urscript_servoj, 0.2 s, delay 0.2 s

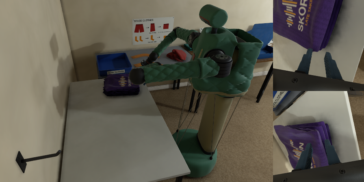R joints 6 82 -35 138 -152 58 -25, 555 -403 121, 60 2 -80, -80 -3 -60, 30. L joints 85 4 -113 120 43 -93 35, 547 -184 121, 60 2 -80, -80 -3 -60, 30. Torso joints 737. Base. Camera 672 1310 1068, -4 -82 -57, -100 4 0
servoj([0.1057, 1.4314, -0.6037, 2.4110, -2.6456, 1.0072, -0.4325]) # right
rq_move(187) # right
servoj([1.4922, 0.0756, -1.9644, 2.0862, 0.7437, -1.6241, 0.6126]) # left
rq_move(186) # left
set_torso([0.737])
set_base([0.000, 0.000, 0.0000])

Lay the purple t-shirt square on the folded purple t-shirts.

servoj([0.1154, 1.4342, -0.6010, 2.4115, -2.6095, 1.0145, -0.4468]) # right
servoj([1.4940, 0.0773, -1.9556, 2.0867, 0.7612, -1.6235, 0.6036]) # left
